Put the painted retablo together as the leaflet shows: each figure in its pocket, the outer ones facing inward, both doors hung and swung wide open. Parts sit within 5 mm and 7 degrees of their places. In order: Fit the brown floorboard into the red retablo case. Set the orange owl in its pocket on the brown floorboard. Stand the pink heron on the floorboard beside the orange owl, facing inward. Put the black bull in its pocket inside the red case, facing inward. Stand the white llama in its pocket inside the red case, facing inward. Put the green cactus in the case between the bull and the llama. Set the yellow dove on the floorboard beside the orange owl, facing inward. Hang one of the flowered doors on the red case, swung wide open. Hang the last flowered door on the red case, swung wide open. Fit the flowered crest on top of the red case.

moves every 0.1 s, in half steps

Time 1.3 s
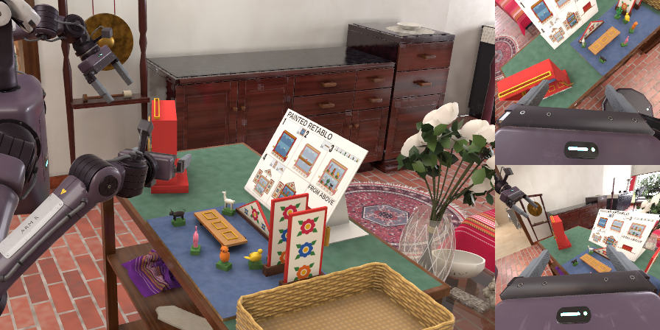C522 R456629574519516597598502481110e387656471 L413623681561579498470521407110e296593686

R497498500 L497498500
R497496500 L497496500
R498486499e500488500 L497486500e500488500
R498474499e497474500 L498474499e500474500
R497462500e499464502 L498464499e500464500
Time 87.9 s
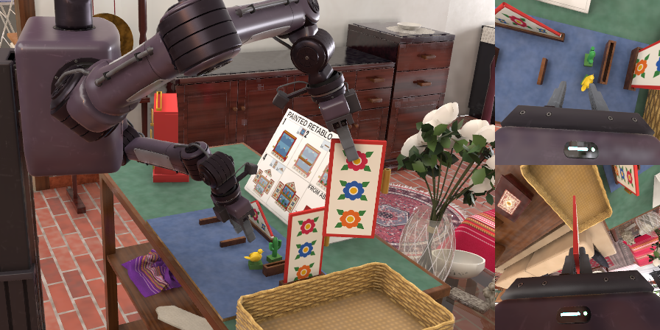C522 R551606519542591499504499600006e479540463 L505688591535590525557501418043e419648641

hold
hold
hold
hold
hold
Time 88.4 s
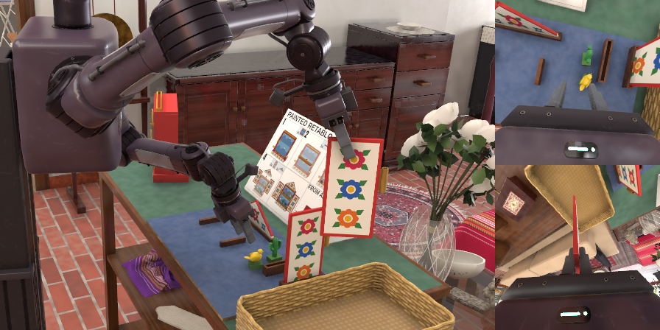C522 R550605520543590497505501600006e478540461 L505688592535591523556500417043e420648639

hold
hold
hold
hold
hold
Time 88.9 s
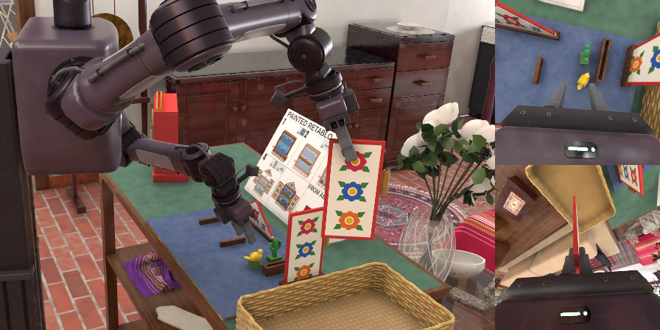C522 R550605519543590497505500600006e478540461 L506688591535590524556500417043e420648639

L521498505500500500493
L542498511
L551498512
L547498514
L527496510
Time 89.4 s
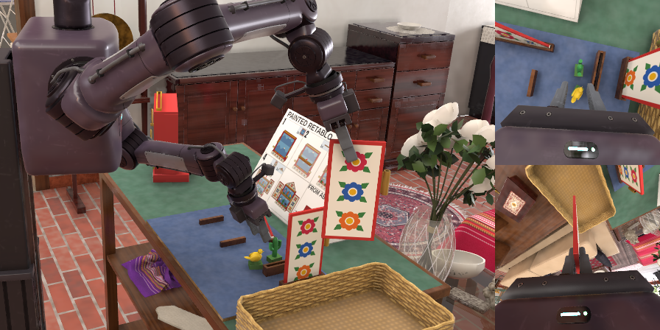C522 R551606519543590498505500600006e478540461 L516688594535591524556500417036e425648635

hold
hold
hold
hold
hold
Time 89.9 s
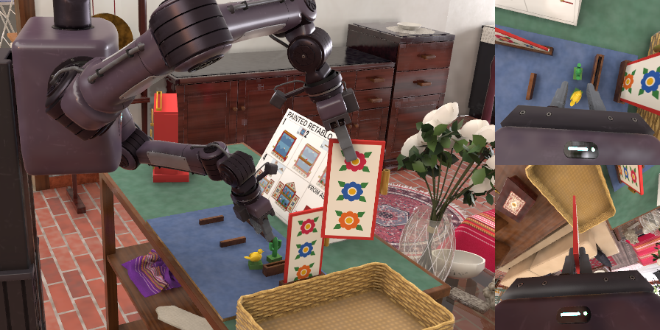C522 R550605519543590498505500600006e478540461 L517688594535591524556500417036e426648635

L502506504
L505516506
L509530509499502502500
L515542511
L519550514
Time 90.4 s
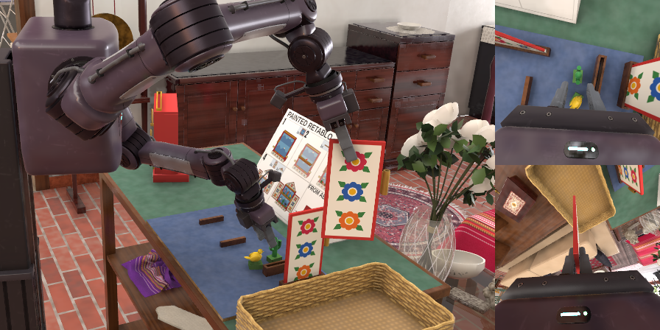C522 R550605519543590498505500600006e478540461 L520695595535591523555500417036e427648635

L518552516
L515546513
L513536509
L508520506
L500510503
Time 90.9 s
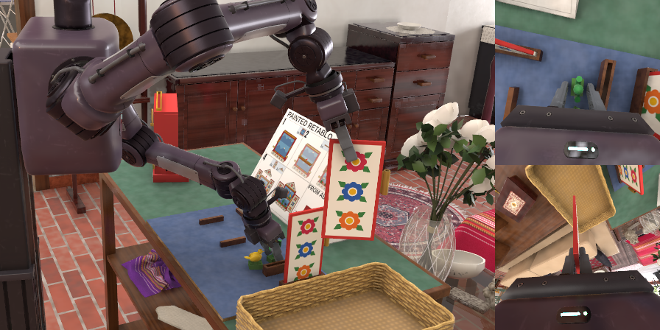C522 R550606519543590498505500600006e478540461 L524706598535591523555500417036e431646636

L499504502
hold
L499498502
L499498502500500500464
hold
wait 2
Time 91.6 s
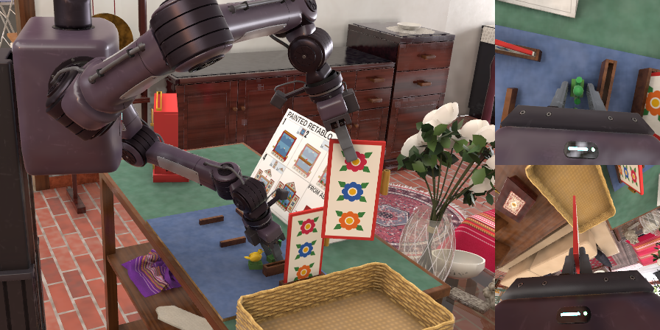C522 R550605519543590498505500600006e478540461 L525707599535591523555500417034e431646636

hold
hold
hold
L497488500
L497474500
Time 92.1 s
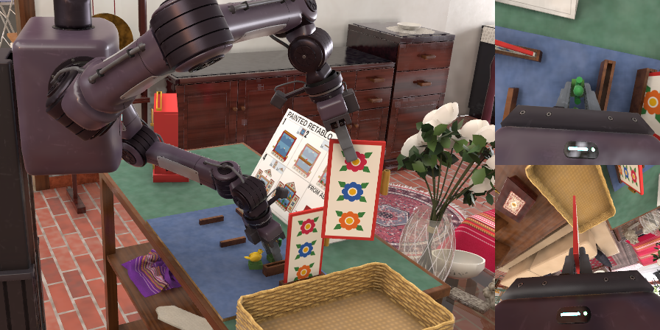C522 R550606519543590498505500600006e478540461 L525705599535591523555500417023e431646636

L498456503
L494438501
L482428497
L468424494
L453430493
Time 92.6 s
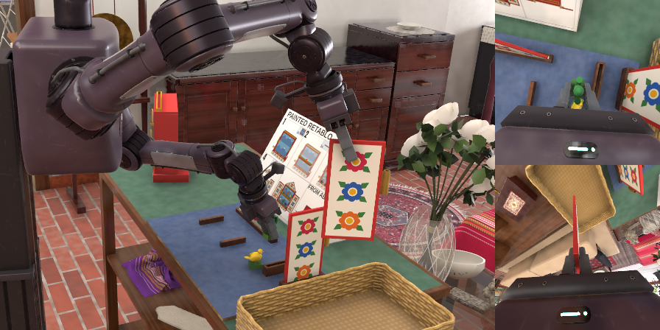C522 R550606519543590498505500600006e478540461 L520687598535591523555500416023e426648634

L449440492
L459460492
L474476496
L488488499
hold
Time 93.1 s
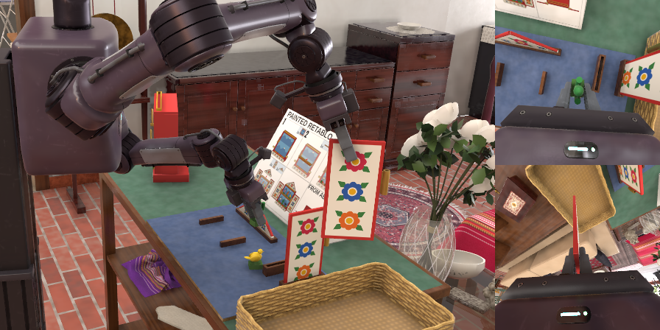C522 R550605519543590498505500600006e478540461 L512679596535591523555500417023e421650632

L497500500
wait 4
L497498500
hold
hold
L497500500
hold
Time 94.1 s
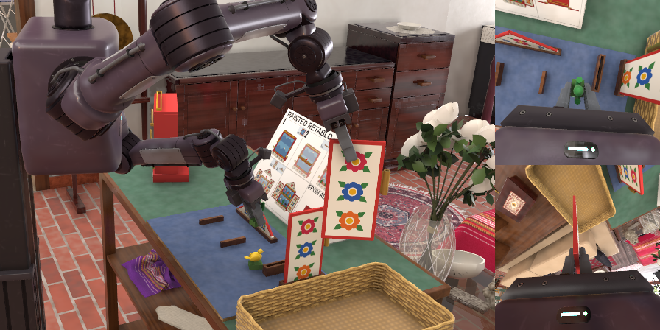C522 R550605519543590498505500600006e478540461 L512679596535591523555500417023e421650632

B500503504
B498512518
B496523535
B494533550
B492539558
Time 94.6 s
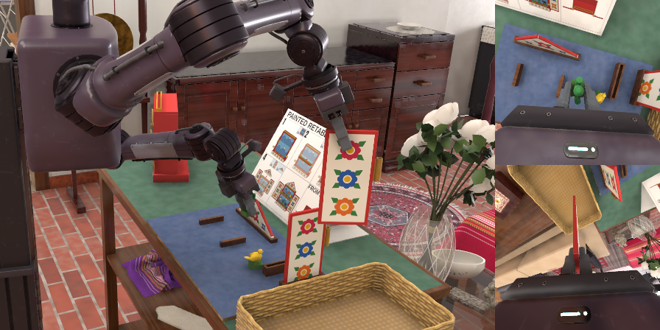C522 R550606541542590502496500600006e484539478 L504679614532591527563501422023e409650642

B492539559
B493535553
B495526541
B497515523
B499506511
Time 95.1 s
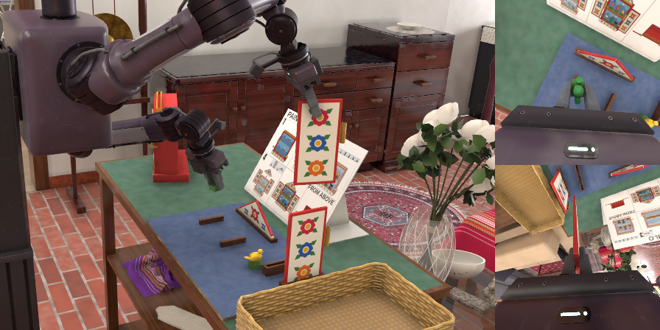C522 R541605585542590508478501598006e488540508 L484679648528591531575499434023e387650658

B501509516
B503520533
L495500511 B503531549
B503538558
B503539560
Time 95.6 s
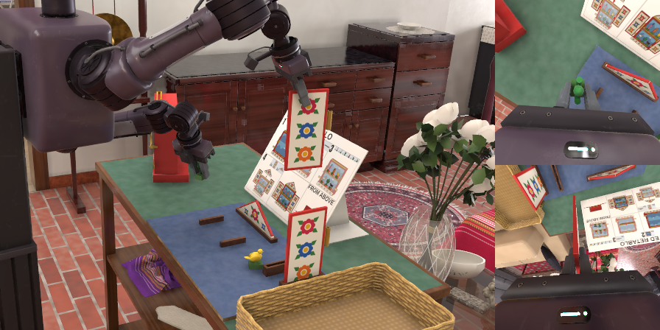C522 R535606616540591515465500594006e492539535 L469679671522591535584500446023e370650668

B503535555
B502527543
B501516525
hold
hold
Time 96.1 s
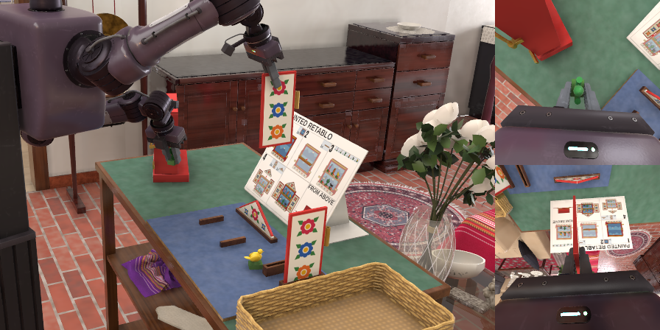C522 R522605647538590520453501588006e491540559 L449679693518591537590500457023e353650676

hold
hold
hold
hold
hold
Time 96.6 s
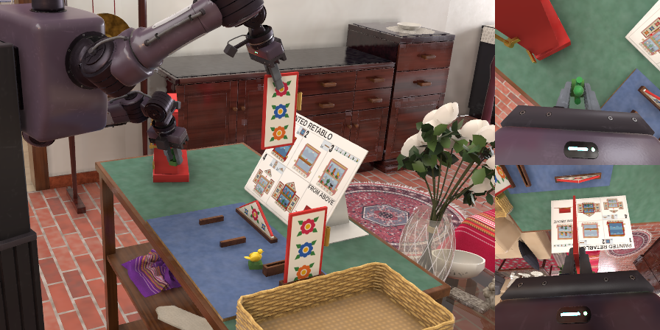C522 R523605646538590520453500588006e491540559 L450679692518591538590500457023e354650676

hold
hold
hold
L492508494500502500500
L485522487500504500500
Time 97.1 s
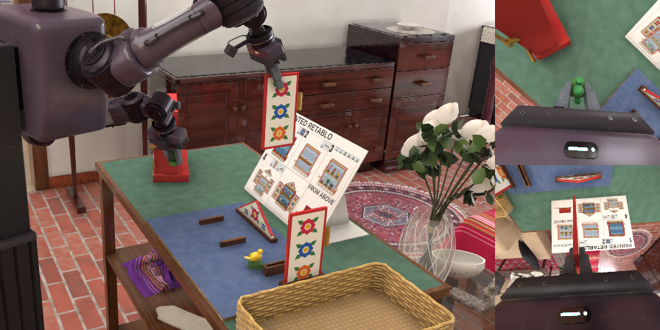C522 R523606646538590520453500588006e491540559 L451679692518591538590500457023e353650676

L477542473501508498500
L471560462501512498500
L467568456500512500500
L469572458500512500500
L477568471500510500500
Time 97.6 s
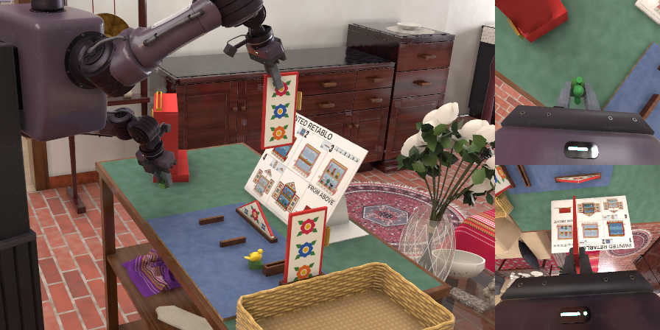C522 R523605646538590520453500588006e491540559 L443696681522590537585501448023e345646685

L485558484498506499500
L491540491
L495524496
L498510499
hold
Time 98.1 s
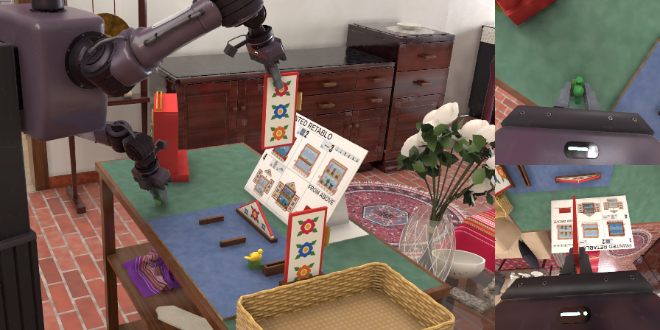C522 R523606646538590520453500588006e491540559 L441707679523591535584500446023e345643690

hold
hold
L498502499
L498504499
L499508502
L499510502
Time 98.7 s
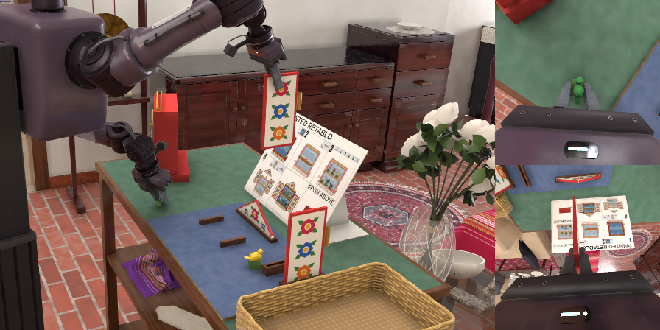C522 R523605646538590520453500588006e491540559 L441708679523591536584500446023e346643690

hold
L498504499
hold
hold
hold
